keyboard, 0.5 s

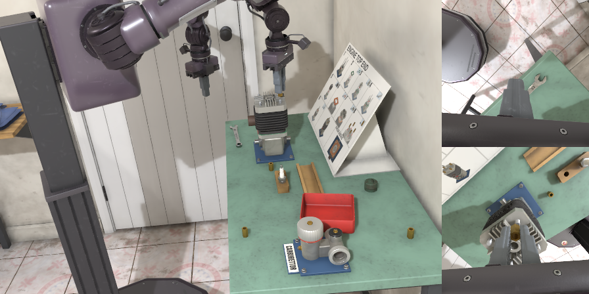R 117 527 1330, 0 100 1, -53 0 -85, 12. L -123 605 1561, 0 100 0, 78 0 63, 0. Base. Camera 755, -5 47 88, 99 11 0

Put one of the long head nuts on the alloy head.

R> f2 x12
